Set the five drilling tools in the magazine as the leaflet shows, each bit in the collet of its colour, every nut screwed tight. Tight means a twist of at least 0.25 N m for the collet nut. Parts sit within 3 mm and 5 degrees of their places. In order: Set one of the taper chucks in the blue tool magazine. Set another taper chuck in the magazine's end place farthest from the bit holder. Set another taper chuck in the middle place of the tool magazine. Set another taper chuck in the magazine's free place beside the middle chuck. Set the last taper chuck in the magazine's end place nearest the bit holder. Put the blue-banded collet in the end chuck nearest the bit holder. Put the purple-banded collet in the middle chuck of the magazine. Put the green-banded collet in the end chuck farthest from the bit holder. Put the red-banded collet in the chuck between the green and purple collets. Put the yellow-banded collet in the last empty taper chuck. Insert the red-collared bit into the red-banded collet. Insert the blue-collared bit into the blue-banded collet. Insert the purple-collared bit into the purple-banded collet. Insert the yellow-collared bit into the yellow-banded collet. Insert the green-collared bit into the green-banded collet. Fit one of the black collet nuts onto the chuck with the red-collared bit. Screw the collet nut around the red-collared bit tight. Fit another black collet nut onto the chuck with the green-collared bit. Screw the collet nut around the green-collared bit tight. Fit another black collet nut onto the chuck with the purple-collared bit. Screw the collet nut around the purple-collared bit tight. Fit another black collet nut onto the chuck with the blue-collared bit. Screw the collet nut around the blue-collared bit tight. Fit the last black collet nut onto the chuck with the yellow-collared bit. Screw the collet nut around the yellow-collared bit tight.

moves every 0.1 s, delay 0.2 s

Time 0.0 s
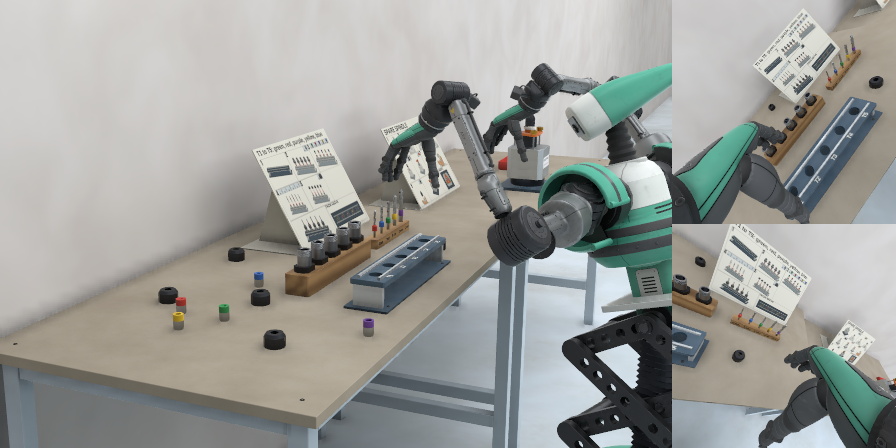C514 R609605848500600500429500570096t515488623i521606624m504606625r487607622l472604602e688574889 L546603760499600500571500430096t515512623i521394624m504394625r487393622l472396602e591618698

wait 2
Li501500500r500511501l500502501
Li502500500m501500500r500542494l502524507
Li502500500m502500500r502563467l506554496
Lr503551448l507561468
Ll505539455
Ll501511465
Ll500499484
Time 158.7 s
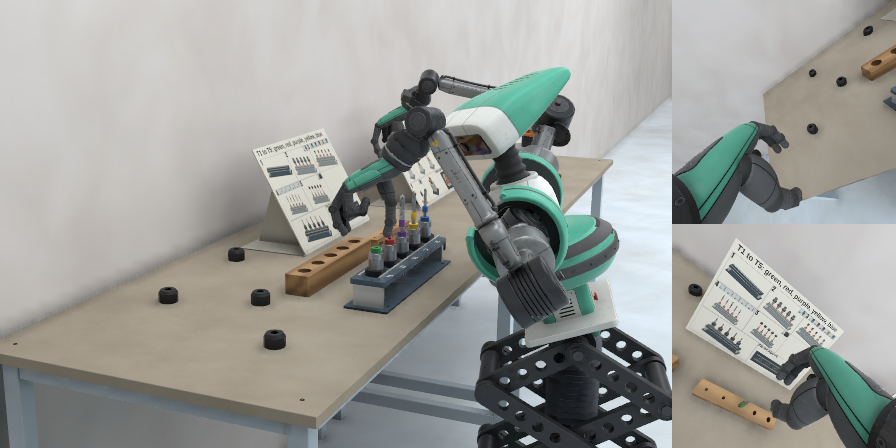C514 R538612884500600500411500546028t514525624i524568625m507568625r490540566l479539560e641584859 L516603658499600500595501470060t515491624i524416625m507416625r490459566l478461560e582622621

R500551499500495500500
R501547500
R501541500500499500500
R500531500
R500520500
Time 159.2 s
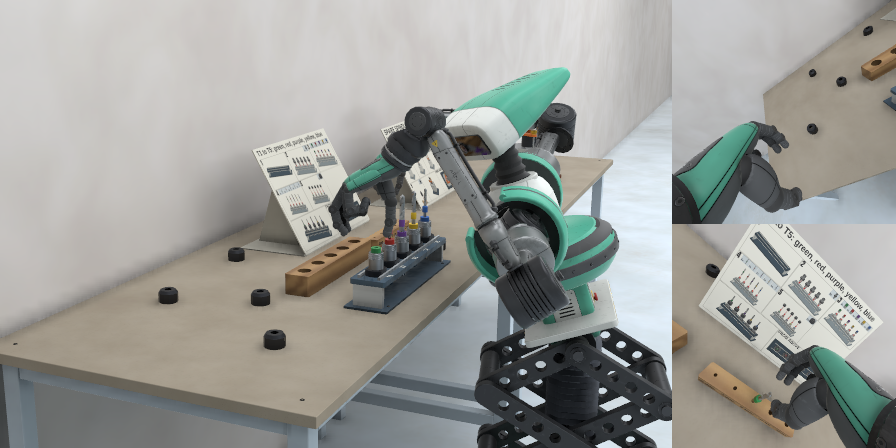C514 R538637884500600500408500538028t514525624i524568625m507568625r490540566l479539560e644589861 L516603658499600500595501470060t515491624i524416625m507416625r490459566l478461560e582622621

R500510500
hold
hold
hold
R501509498t501504501i500495500m500495500
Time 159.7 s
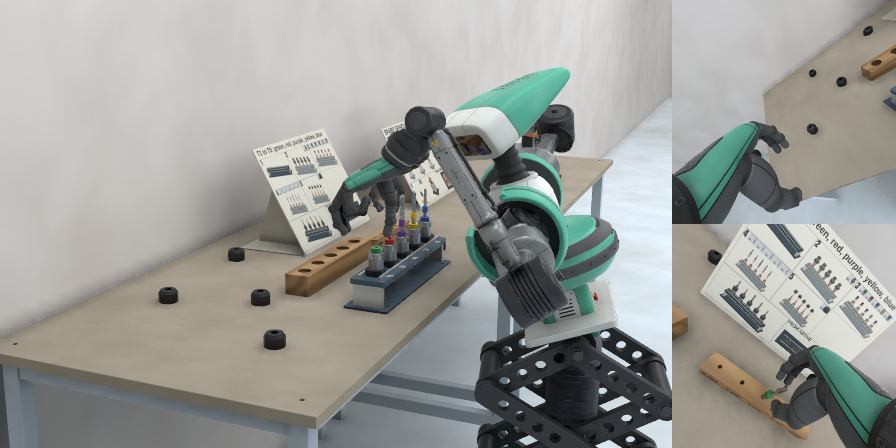C514 R538647884500600500407500538028t514525624i524568625m507568625r490540566l479539560e644589861 L516603658499600500595501470060t515491624i524416625m507416625r490459566l478461560e582622621

R502518497
R501519498t500504500i500495500m500495500
R501512500t500505500i500495500m500495500
R500506500t500505500i500495500m500495500
Ri500494500m500495500
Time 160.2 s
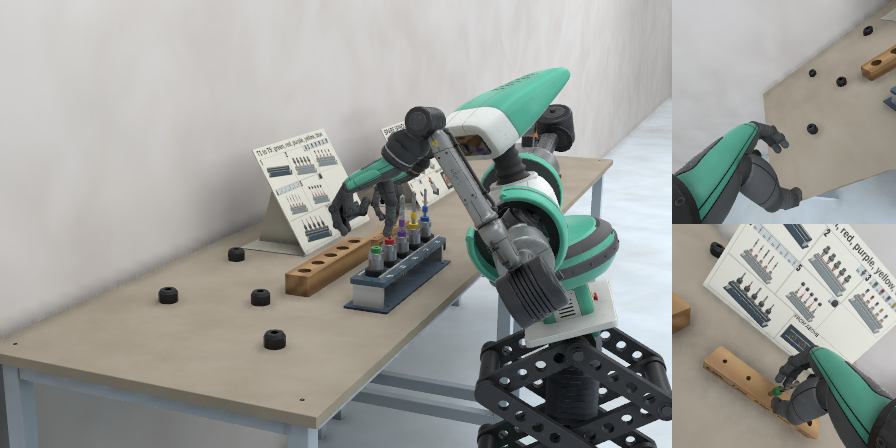C514 R538654884500600500407500538019t515529624i524563626m507563625r490540566l479539560e643589861 L516603658499600500595501470060t515491624i524416625m507416625r490459566l478461560e582622621

Rt500505500i500494500m500495500
Rt500505500i500494500m500495500
Rt500501500i500499500m500495500
Rt500504499i499497499m500499499
Rt501509497i499496498m499498498r500501499l500500499
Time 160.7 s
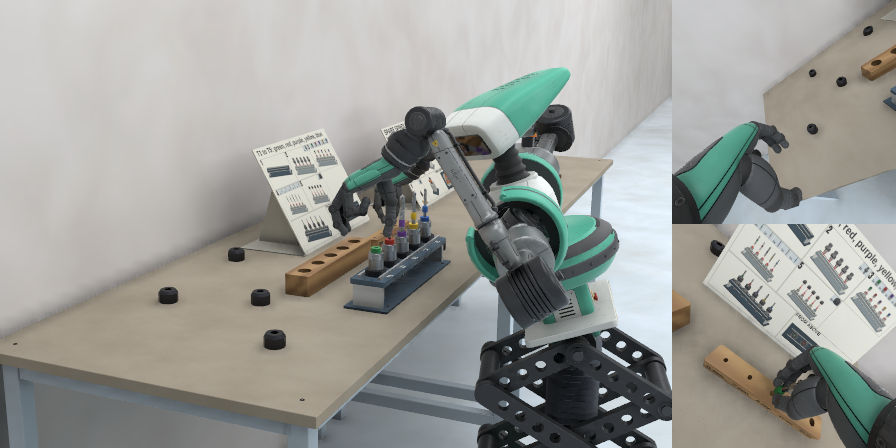C514 R538654884500600500407500538007t515534625i524556626m507556626r490540566l479539560e643589861 L516603658499600500595501470060t515491624i524416625m507416625r490459566l478461560e582622621

Rt501513496i499494498m499497498r500500497l500500497e503509503
Rm500496498l501500497e505519506
Rm500495498r500500497e505523507
Ri498494498m500494498r500500497l501501497e503523507
Re503522506
